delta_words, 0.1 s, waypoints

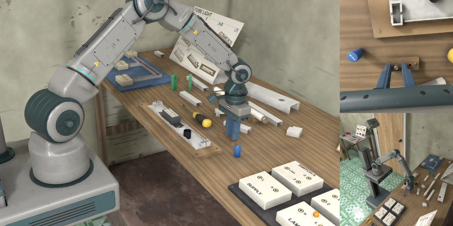R 211 646 1155, 0 100 0, -48 0 88, 22. Base. Camera 1528, 0 44 90, 100 -1 0

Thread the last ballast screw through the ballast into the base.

R right 0 tipaway 0 close 15 B500500500
